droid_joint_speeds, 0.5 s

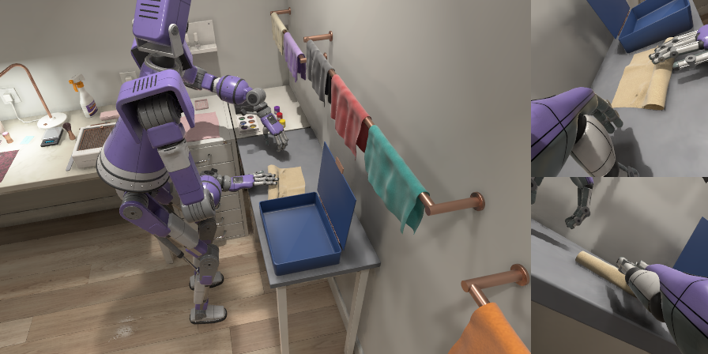R joints 32 19 -90 89 -61 -81 114, 321 7 692, 54 4 -84, 84 -10 53, 29, tips 56 104 74, 26 143 96, 5 153 102, -17 145 97. L joints 36 51 -38 104 65 -49 -27, 422 190 779, 0 0 -100, -58 82 0, 59, tips 15 -9 124, 21 -84 125, 4 -84 125, -12 -84 122. Torso joints 459. Base. Camera 232 -1137 1757, 8 75 -65, 99 -16 -6

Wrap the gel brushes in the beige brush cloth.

[-0.01, -0.03, 0.00, -0.09, -0.02, 0.03, 0.05, 0.69, 0.000, 0.000, 0.000, 0.000, 0.000, 0.000, 0.000, 0.000, 0.000, 0.000, 0.000, 0.000, 0.00, 0.00, 0.00, 0.00, 0.00, 0.00, 0.00, 0.38, 0.000, 0.000, 0.000, 0.000, 0.000, 0.000, 0.000, 0.000, 0.000, 0.000, 0.000, 0.000, 0.000, 0.000, 0.000, 0.000]
